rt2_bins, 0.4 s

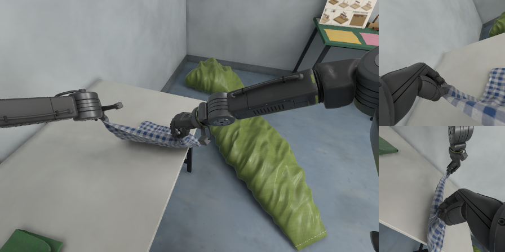R 484 34 1001, 5 12 -99, 40 91 13, 0, tips 12 43 101, 18 48 106, 3 48 106, -11 40 102, -24 42 92. L 578 325 1001, 14 9 -99, -84 -51 -17, 0, tips 14 -37 102, 17 -48 106, 4 -45 103, -11 -42 103, -23 -43 92. Base. Head 0 49. Camera 133 1 1460, 66 0 -75, 0 -100 0

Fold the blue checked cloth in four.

0 102 133 113 123 130 133 255 128 128 128 128 128 128 128 128 128 128 128 128 128 128 128 103 133 112 125 133 132 255 128 128 128 128 128 128 128 128 128 128 128 128 128 128 128 128 128 128 128 128
